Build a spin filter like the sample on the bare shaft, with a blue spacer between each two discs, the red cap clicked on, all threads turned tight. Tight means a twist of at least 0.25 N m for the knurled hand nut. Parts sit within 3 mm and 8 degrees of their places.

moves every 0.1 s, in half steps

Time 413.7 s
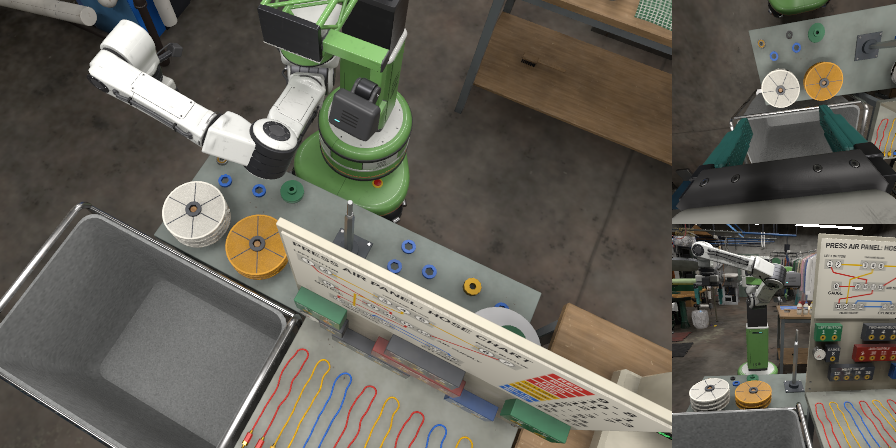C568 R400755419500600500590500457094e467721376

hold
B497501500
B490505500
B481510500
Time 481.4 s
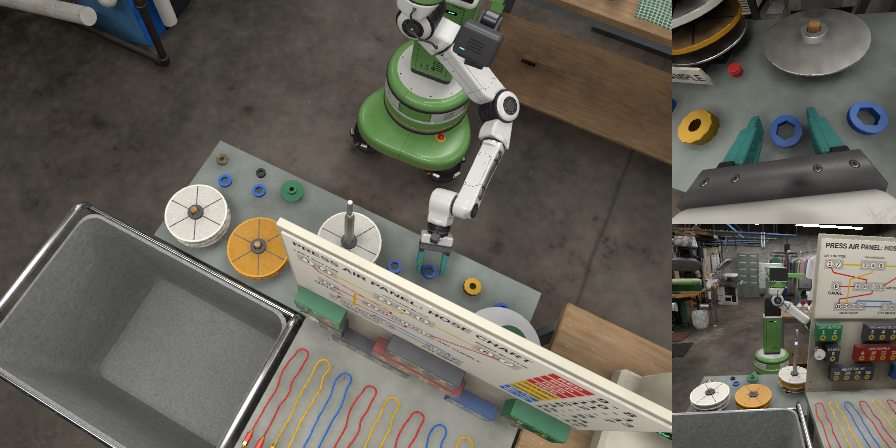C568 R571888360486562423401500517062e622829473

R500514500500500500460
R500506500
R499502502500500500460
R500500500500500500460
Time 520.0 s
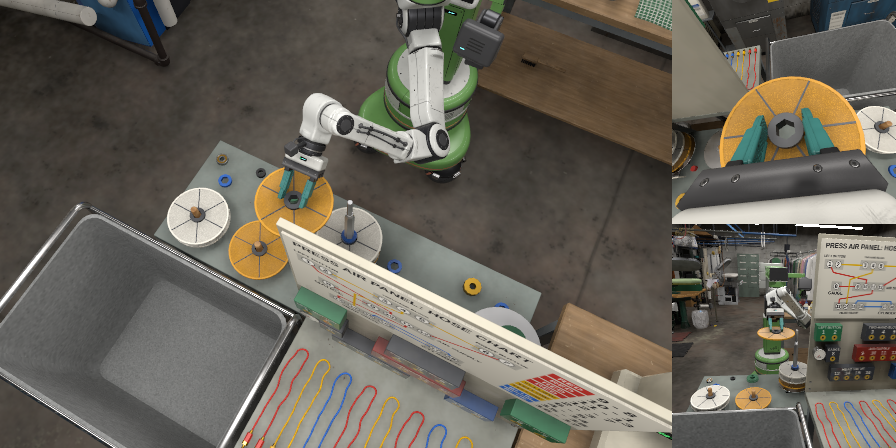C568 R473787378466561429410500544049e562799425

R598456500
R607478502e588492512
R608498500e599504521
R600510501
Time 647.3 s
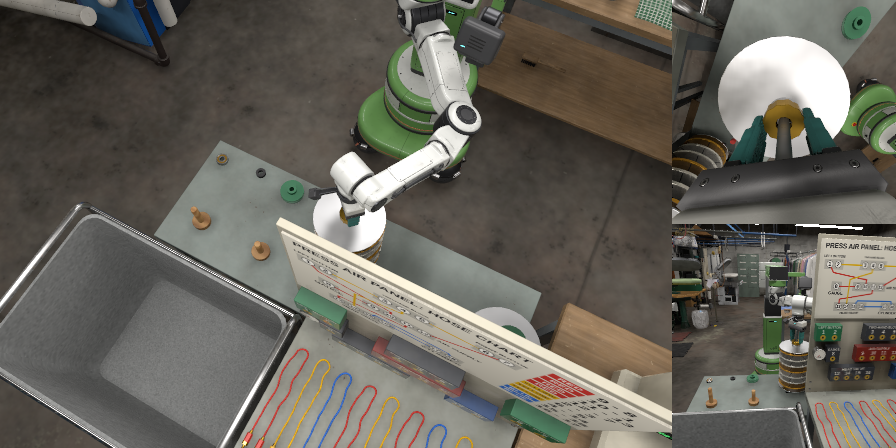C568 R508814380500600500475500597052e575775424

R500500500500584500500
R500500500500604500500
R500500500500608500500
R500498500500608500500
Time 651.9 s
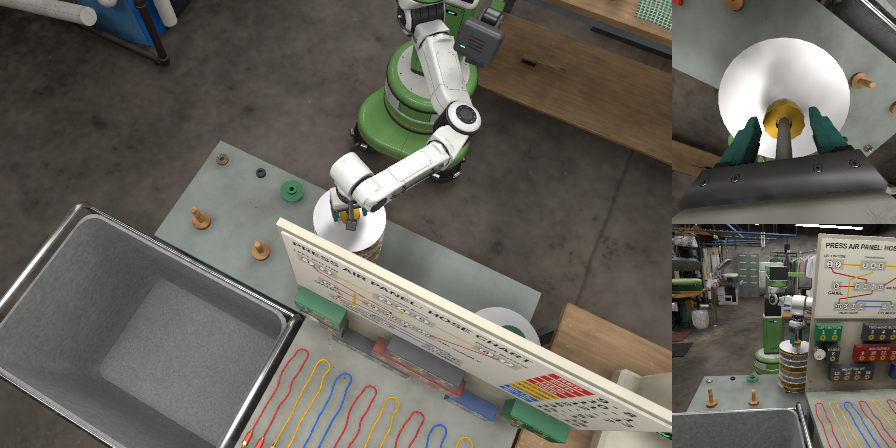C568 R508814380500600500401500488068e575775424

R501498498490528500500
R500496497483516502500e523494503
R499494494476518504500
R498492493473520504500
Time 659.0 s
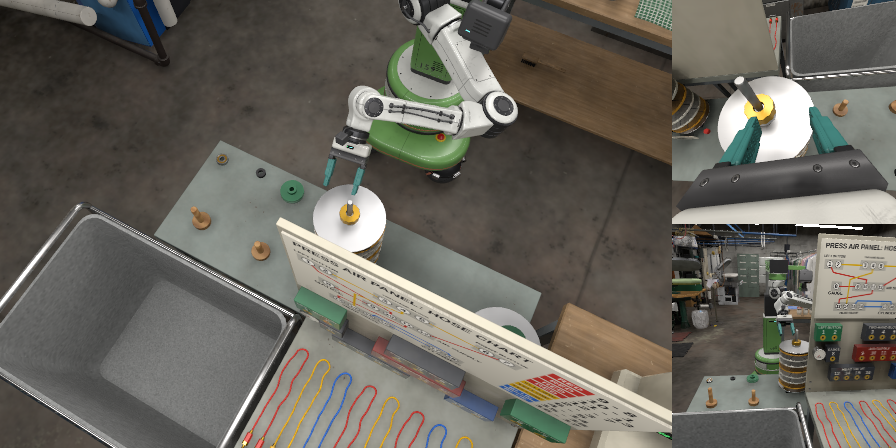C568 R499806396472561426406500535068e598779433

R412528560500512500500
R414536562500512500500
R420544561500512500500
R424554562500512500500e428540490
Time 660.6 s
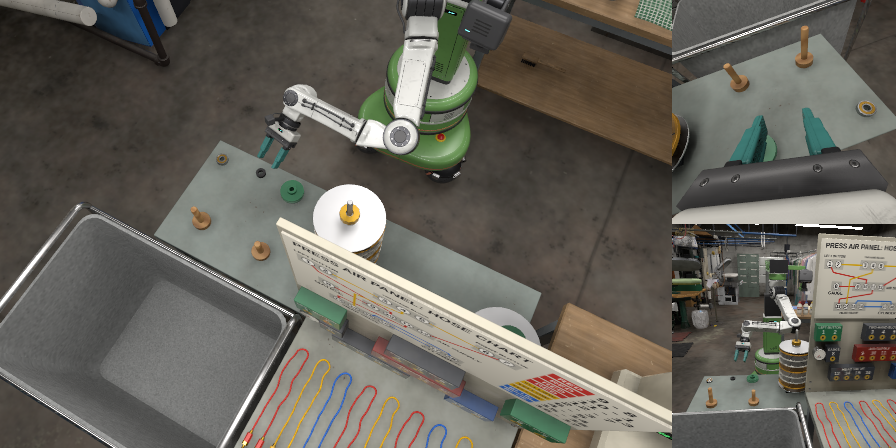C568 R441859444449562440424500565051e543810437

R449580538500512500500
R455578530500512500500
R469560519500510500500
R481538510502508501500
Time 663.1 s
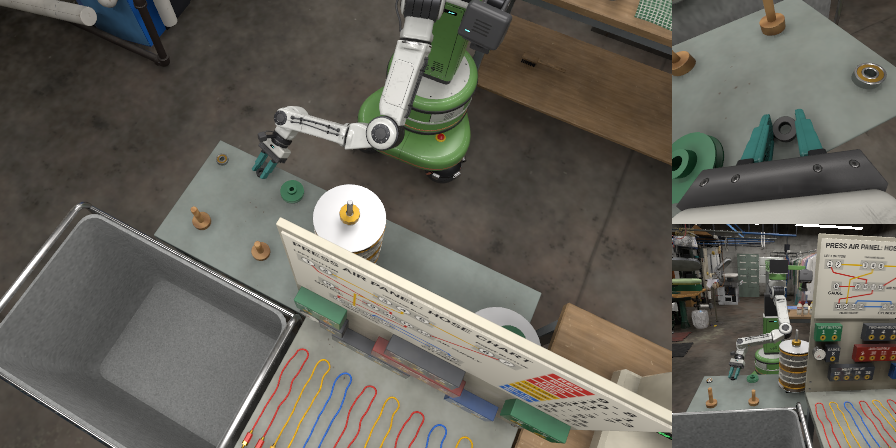C568 R431889449443562445430500572032e534821448

R501488498
R504474495500498500500
R512448489500492500500
R522428482500488500500
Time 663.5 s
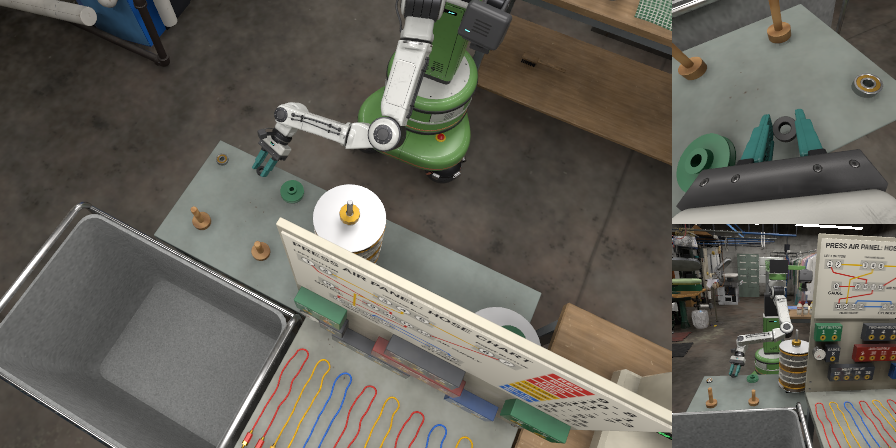C568 R432882448445562443428500569032e535819446

R534414471500486500500
R546410463500484500500
R552412458498482499500
R555414454498482499500
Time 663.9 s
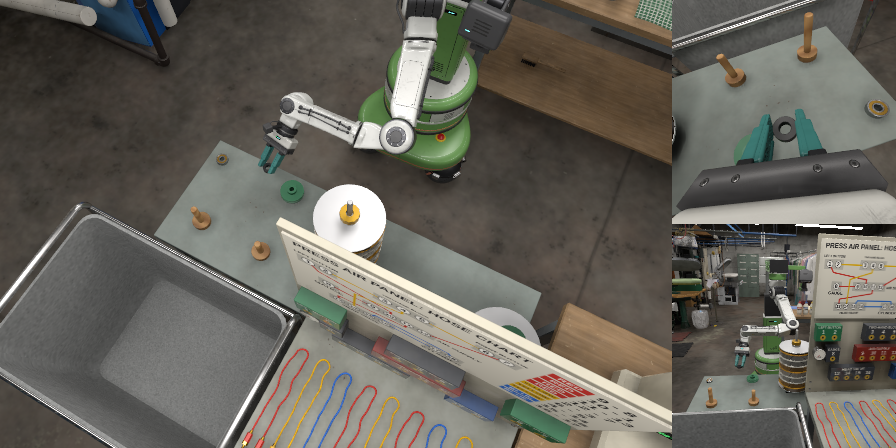C568 R442863440452562437421500561032e542813439

R557418451500482500500
R559418450500482500500e547472477
R560420451500482500500
R560420451500482500500
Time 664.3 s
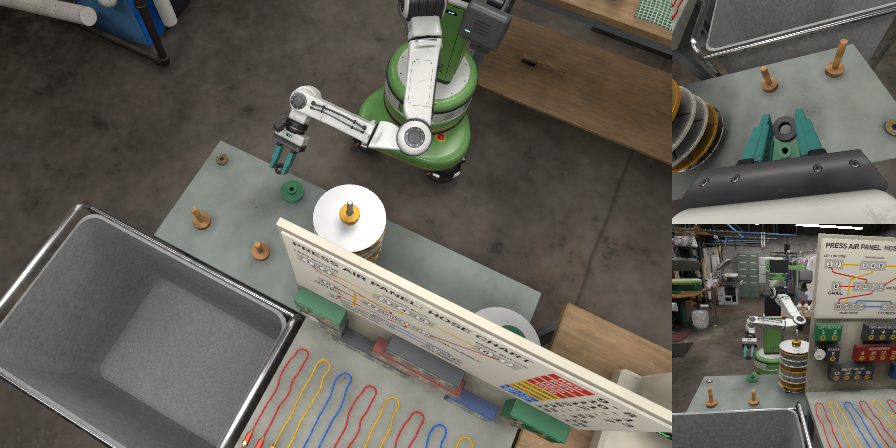C568 R455846430460562432414500550032e552806434

R562420450500482500500
R560420451498484499500
R560420451498484499500
R560420451500482500500
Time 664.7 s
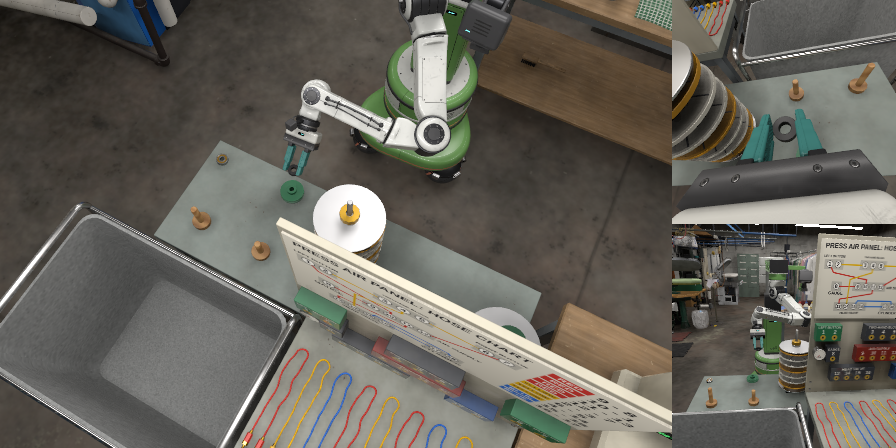C568 R468829419469562428408500540032e562798429

R562420450500482500500
R562420450500484500500
R562422450500484500500
R562422452500482500500
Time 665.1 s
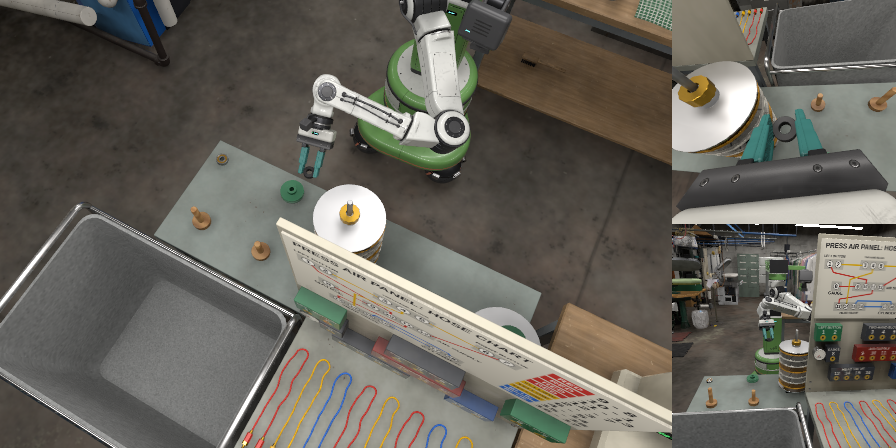C568 R481813409478562425404500528032e571789427

R562422452498482499500
R564424449498482499500
R567428446500482500500
R570434446500482500500e549442503
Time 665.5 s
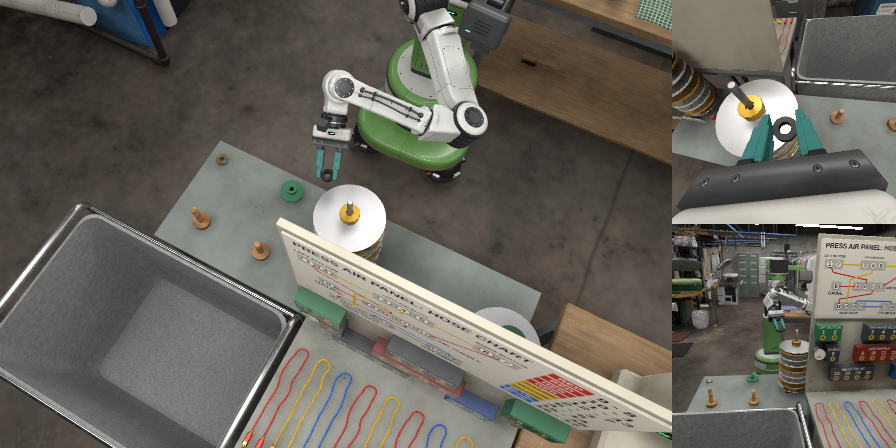C568 R494797398488562422401500515032e580779427

R570444446500482500500e552442506
R566456448500484500500e546458509
R551474459500488500500
R535488472498490499500
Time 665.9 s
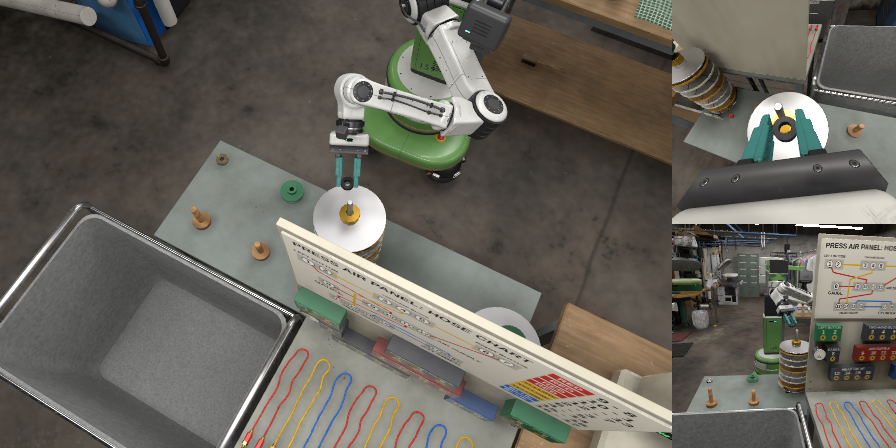C568 R507789388496562422400500505032e590771428

R517496488
hold
hold
R500500500
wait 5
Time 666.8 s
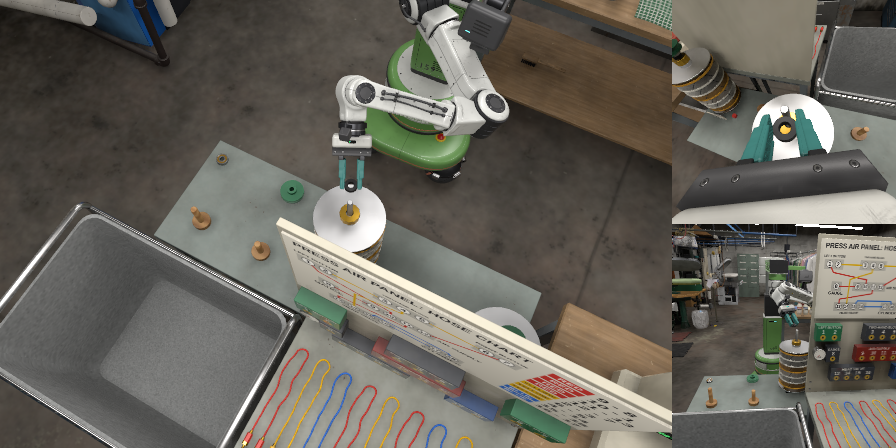C568 R508789387497561421400500504032e591770429

R500498490
R499500476
R499502460
R498506455
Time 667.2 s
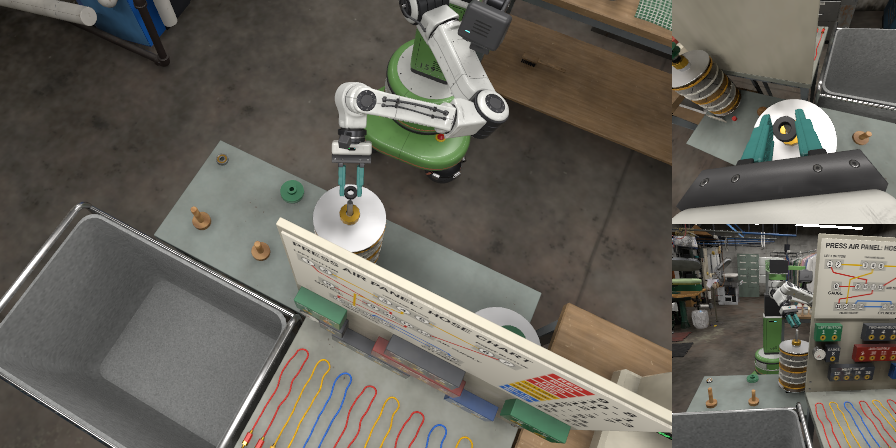C568 R508790381498562421400501503032e591770429

R499510466
R498514483
R499522494499500502500
R501532498
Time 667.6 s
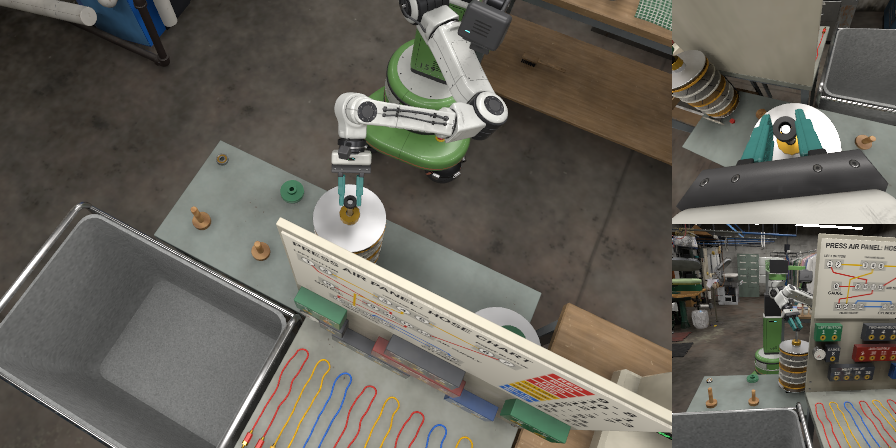C568 R508794377497561421400500503032e591772429

R502546501
R499558502
R500558500
R500550500
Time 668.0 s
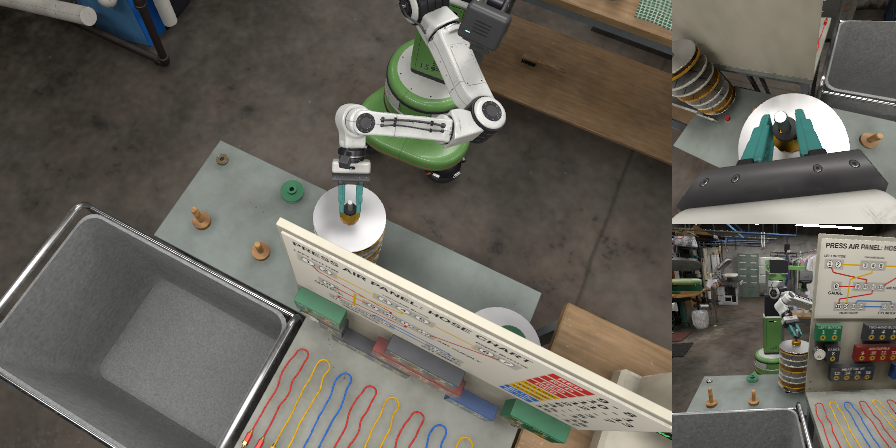C568 R508805377497561421400500503032e592779430

R502532501
R500516503
R500506500
R500502500
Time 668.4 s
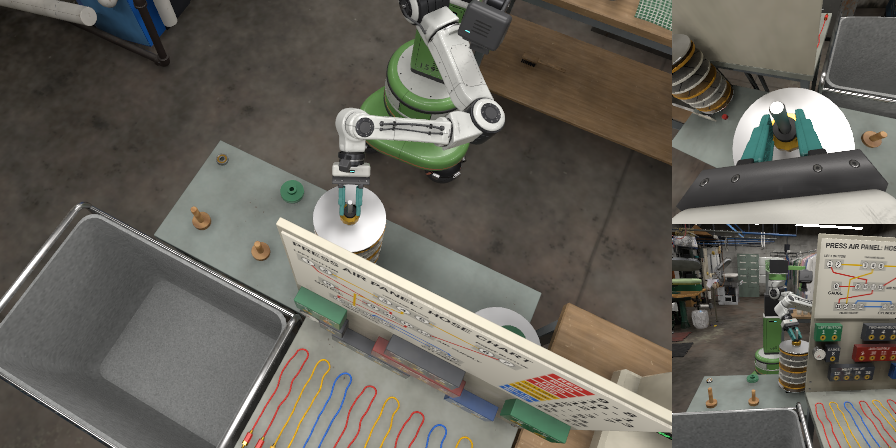C568 R508809378497561421400500503032e592782431

hold
hold
R500500500500500500513
hold
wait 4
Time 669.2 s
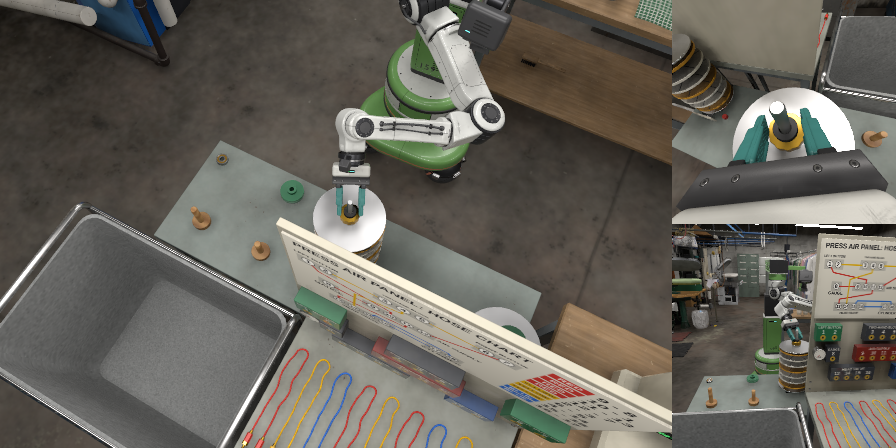C568 R508809378497561421400500503045e592782431

hold
hold
Re497512503
Re494534508
Re491550511
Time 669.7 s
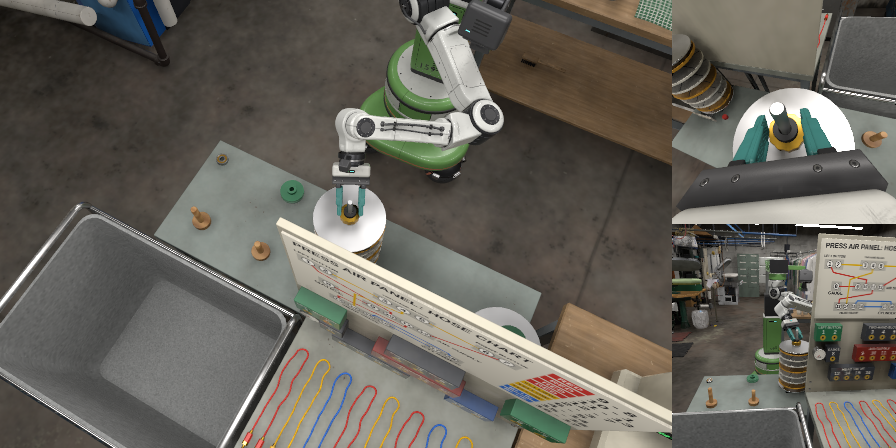C568 R508809377497561421400500503045e592785432

Re487556513
Re488546511
hold
R500498500500500500500
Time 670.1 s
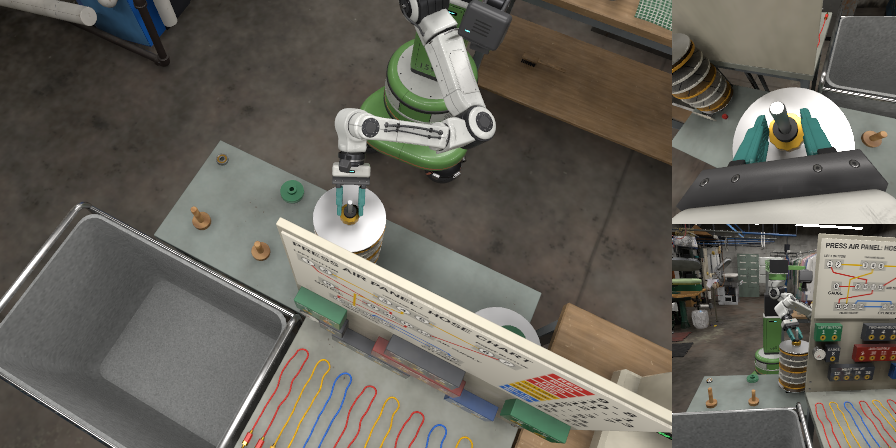C568 R508809378497561421400500503045e590794434

hold
hold
hold
R501494508
R499488520
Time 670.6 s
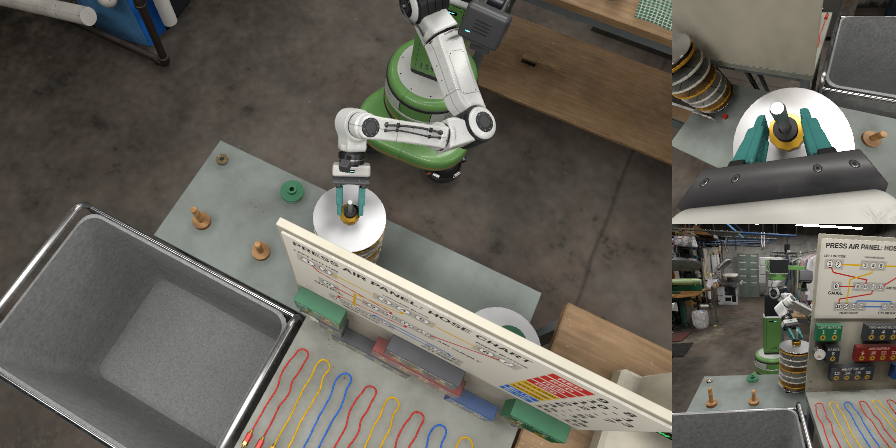C568 R508808378497561421400500503045e590793434

R495478537
R489474555
R470482571500502500500
R453498577500506500514
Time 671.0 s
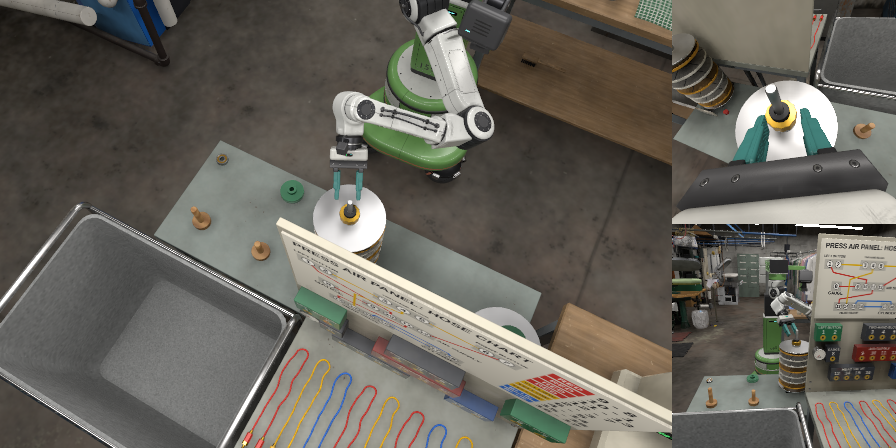C568 R505804389496561421400500504045e587792432

R435518576501510498500
R426532572501514498500
R419540568500516500500e436528497
R417544564500518500500
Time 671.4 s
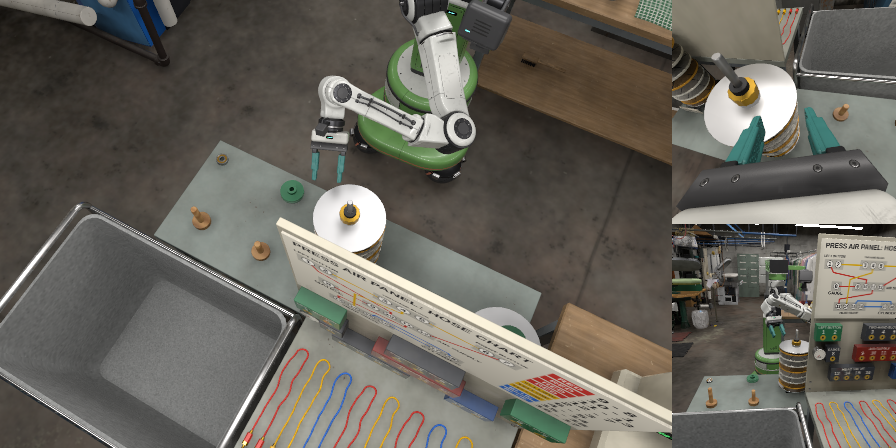C568 R490810404489561422401500514059e575795430

R417548561500518500500
R418550557500518500500
R416550556500520500500
R416550556500520500500
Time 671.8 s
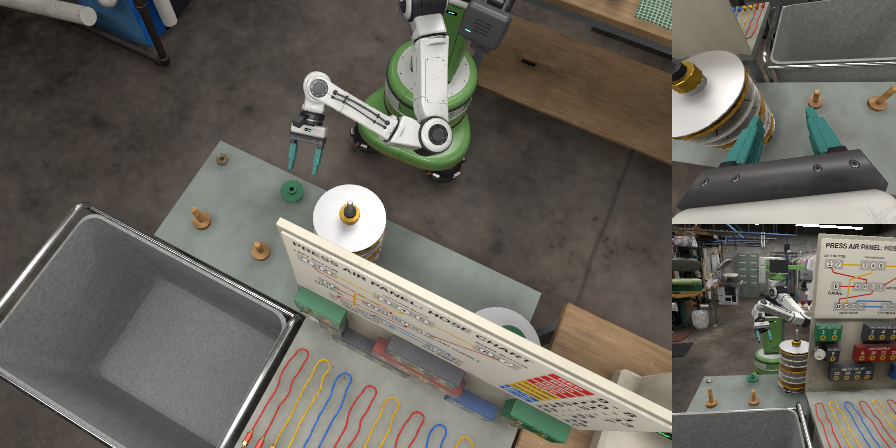C568 R472820417479561424404500527059e561800431

R418552557502520501500
R419554555502518501500
R417554554500518500500
R416552556500520500500
